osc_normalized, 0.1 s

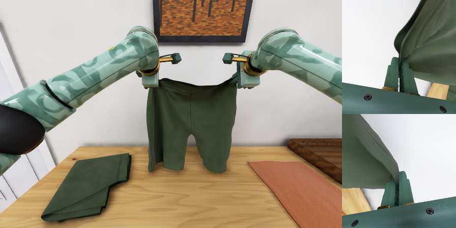R 739 -250 1228, 90 1 -43, 43 -2 90, 3. L 735 64 1228, 90 -2 -43, -43 -1 -90, 4. Base. Head 0 20. Camera 223 0 1275, 94 0 -35, 0 -100 0

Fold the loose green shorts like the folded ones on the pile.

[-0.068, 0.002, -0.075, -0.001, 0.023, -0.001, 1.00, -0.064, 0.002, -0.080, 0.010, 0.025, -0.001, 1.00, 0.000, 0.000, 0.000, 0.000, 0.000]
